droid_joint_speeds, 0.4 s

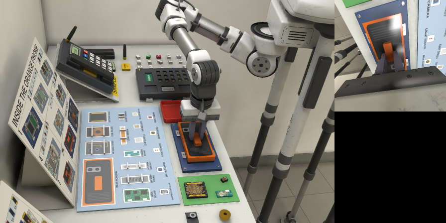R joints 17 108 -85 132 -73 82 12, 457 271 50, 0 0 -100, 97 23 0, 19. Torso joints 579. Base. Camera 538 1168 777, 1 -81 -58, -100 -7 7

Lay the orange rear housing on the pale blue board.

[0.02, 0.05, 0.13, -0.06, 0.13, 0.08, -0.05, 0.90, 0.000, 0.000, 0.000, 0.000]
